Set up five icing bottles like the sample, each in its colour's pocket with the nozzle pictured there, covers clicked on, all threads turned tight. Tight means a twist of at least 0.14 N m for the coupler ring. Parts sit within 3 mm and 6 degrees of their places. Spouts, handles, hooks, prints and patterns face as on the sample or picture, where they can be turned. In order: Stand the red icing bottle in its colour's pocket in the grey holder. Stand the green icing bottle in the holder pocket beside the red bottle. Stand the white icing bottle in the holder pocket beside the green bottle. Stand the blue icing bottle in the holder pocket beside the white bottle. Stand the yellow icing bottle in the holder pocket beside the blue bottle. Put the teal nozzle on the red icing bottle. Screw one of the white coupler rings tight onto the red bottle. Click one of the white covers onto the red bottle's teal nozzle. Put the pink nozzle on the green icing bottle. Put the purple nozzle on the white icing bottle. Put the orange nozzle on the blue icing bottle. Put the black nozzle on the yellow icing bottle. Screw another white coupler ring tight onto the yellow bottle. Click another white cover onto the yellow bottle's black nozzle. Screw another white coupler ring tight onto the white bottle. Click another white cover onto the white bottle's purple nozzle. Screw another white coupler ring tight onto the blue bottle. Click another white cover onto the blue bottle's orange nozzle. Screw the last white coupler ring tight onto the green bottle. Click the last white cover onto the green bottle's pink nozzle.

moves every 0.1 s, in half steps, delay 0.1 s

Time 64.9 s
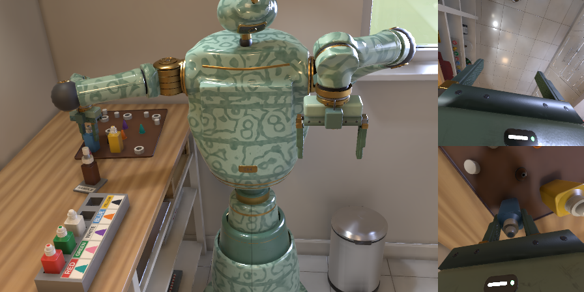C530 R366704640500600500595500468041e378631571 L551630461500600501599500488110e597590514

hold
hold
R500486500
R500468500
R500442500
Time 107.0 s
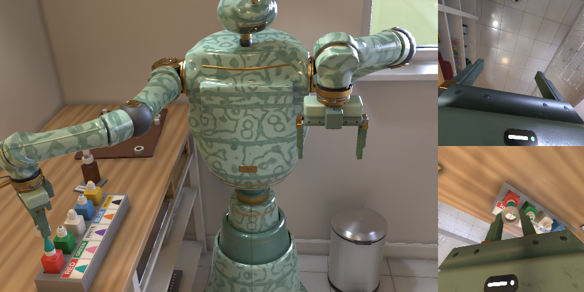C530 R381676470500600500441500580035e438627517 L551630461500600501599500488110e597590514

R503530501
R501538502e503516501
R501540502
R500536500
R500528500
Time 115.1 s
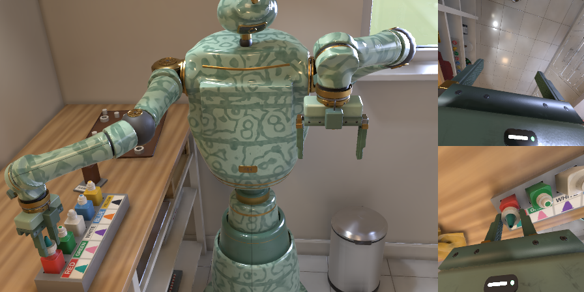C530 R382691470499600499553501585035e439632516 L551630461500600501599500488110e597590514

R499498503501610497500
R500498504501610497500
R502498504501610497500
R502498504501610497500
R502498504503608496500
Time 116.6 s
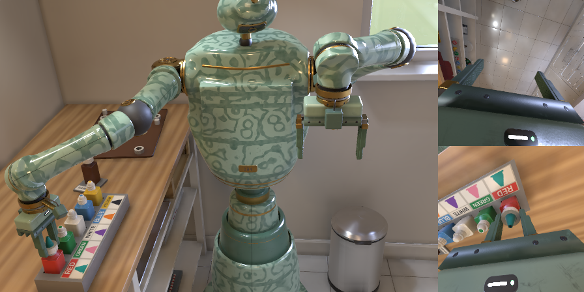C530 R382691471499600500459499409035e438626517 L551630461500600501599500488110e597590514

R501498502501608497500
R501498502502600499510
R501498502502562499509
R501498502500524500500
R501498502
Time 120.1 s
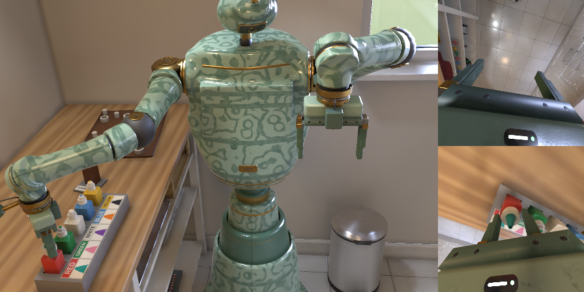C530 R382691471500600500442500581044e438636517 L551630461500600501599500488110e597590514

hold
R499500503500502500486
hold
hold
hold
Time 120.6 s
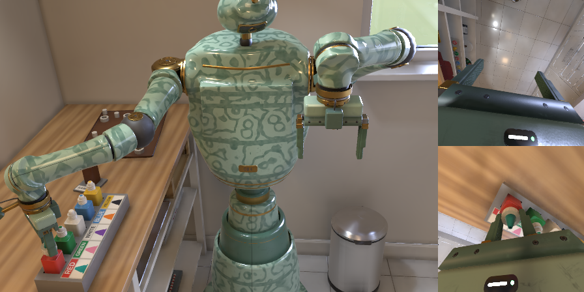C530 R382691471500600500441500580035e438636517 L551630461500600501599500488110e597590514

R501498502500506500495
R501498502500534500500
R500498500500568500500
R501498502500592500500
R501498502502604499500
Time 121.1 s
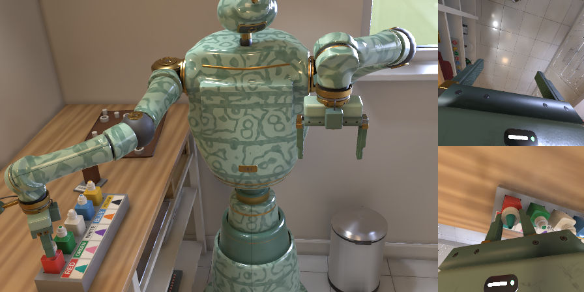C530 R382691471499600499481501598035e439635517 L551630461500600501599500488110e597590514

R501498502501610497500
R499498503501610497500
R501498502502610499500e497484499
R501498502502608499500
R502498504501608497500
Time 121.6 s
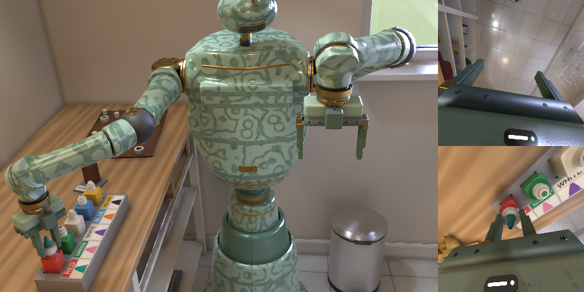C530 R382692470499600500568501573035e439632516 L551630461500600501599500488110e597590514

R502498504501610497500
R502498504501610497500
R502498504501610497500
R502498504500610496500
R503498501500610496500
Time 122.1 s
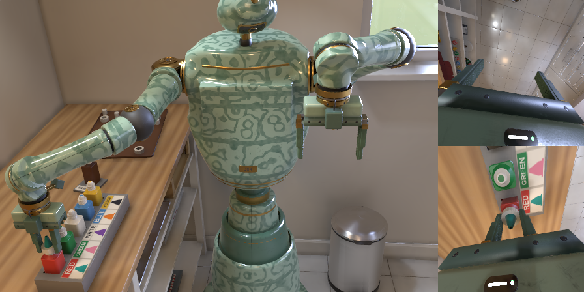C530 R381692471499600500598501479035e439630516 L551630461500600501599500488110e597590514

R503498501501610497500
R503498501501610497500e496486502
R503498501501610497500
R503498501499610498500
R503498501499610498500
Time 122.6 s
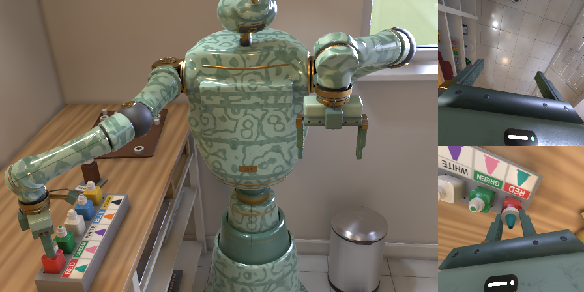C530 R382692471499600500531501405035e438628517 L551630461500600501599500488110e597590514

R503498501499610498500
R500498500499610498500
R500498500499610498500
R501498502499610498500
R501498502499606498500
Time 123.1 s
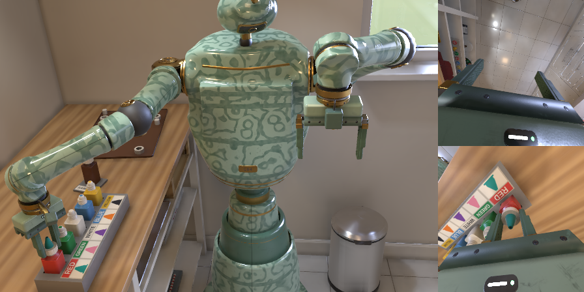C530 R382692471499600500434499425035e438627517 L551630461500600501599500488110e597590514

R501498502501588497500e495490503
R501498502501564497510
R501498502500536500500
R501498502500512500500
hold
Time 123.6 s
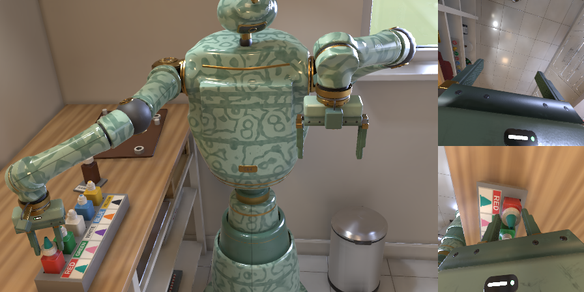C530 R382692471499600499403499476045e437626517 L551630461500600501599500488110e597590514

hold
hold
R501498502500464500500
R501498502500426500500
R500500500500404500500
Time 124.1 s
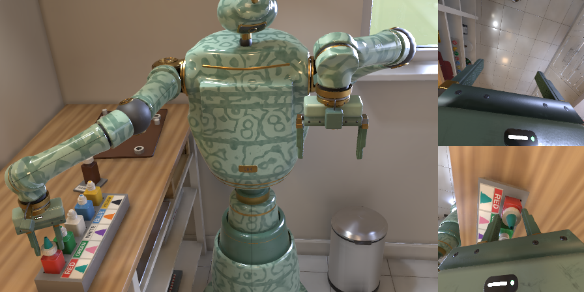C530 R382692471500600500409500458045e437626517 L551630461500600501599500488110e597590514

R500500500498396501500
R501500502498392501500e502500499
R501498502499390503500
R499498503499390503500
R501500502501390502500
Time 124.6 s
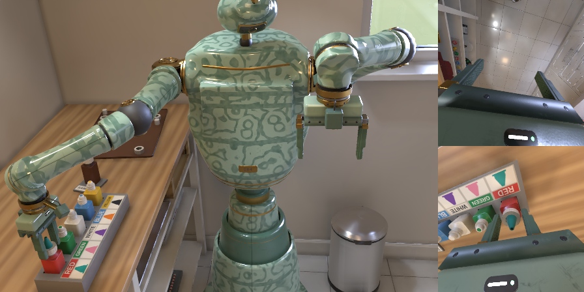C530 R382692471500600499486499401045e438627517 L551630461500600501599500488110e597590514

R501500502500390500500
R500498500500390500500
R499498503498392501500
R499500503498390501500e503502501
R501500502499390503500
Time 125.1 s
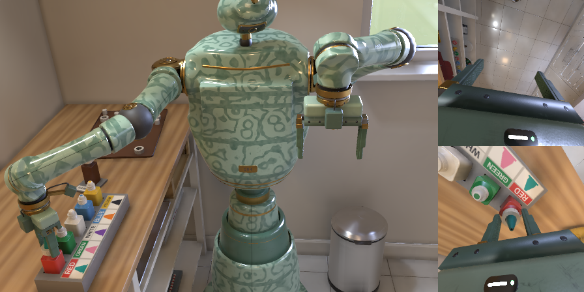C530 R382692471500600499584500446045e438629516 L551630461500600501599500488110e597590514

R500498500499390503500
R501500502501390502500
R501500502500390500500
R501500502500392500500
R500498500498392501500
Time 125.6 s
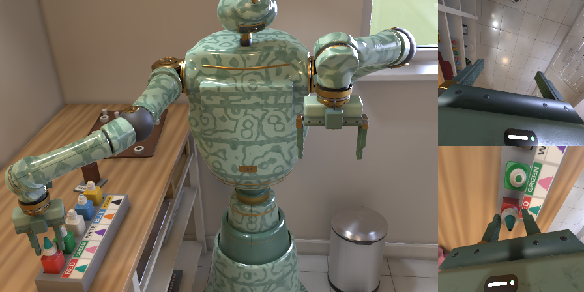C530 R382692471500600500593500536045e438631516 L551630461500600501599500488110e597590514

R500498500499390503500e502502499
R501500502499390503500
R501498502498390501500
R499498503498394501500
R498500501500412500500
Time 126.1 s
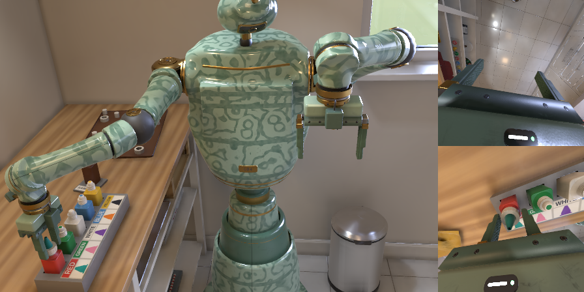C530 R382692471500600500517500599045e439633516 L551630461500600501599500488110e597590514

R500500500500432500500
R501500502498462501500
hold
hold
R500498500500500500485
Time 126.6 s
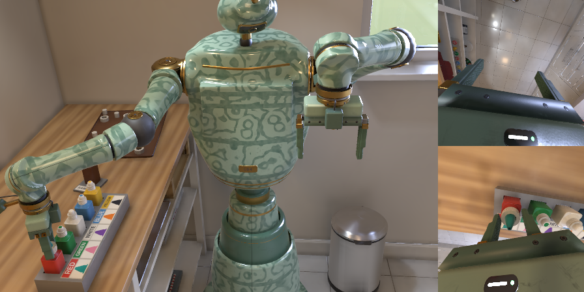C530 R382692471500600499476501597045e439635517 L551630461500600501599500488110e597590514

hold
R499498503
hold
R501498502500508500500
R501498502502542499500
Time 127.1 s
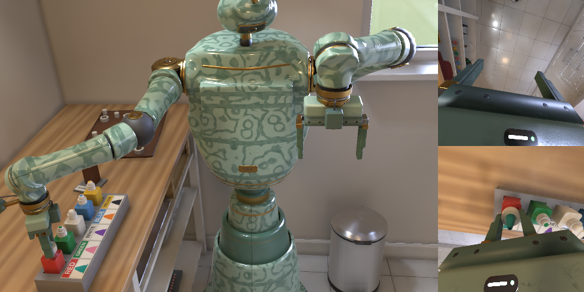C530 R382692471500600499476501597035e439635517 L551630461500600501599500488110e597590514

R501498502502580499500
R501498502502600499500
R501498502502606499500
R501498502502610499500
R500498504501610497500e495484498
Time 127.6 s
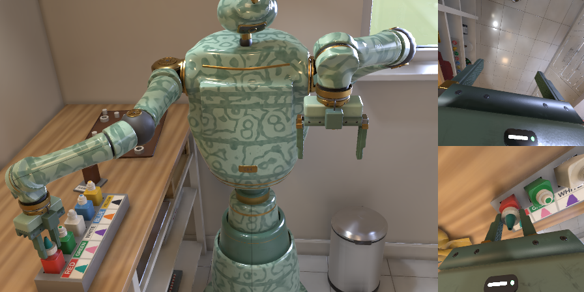C530 R382692470499600499554501584035e439633516 L551630461500600501599500488110e597590514

R502498504501610497500
R502498504503610496500
R502498504503610496500
R502498504501610497500
R504498503501608497500
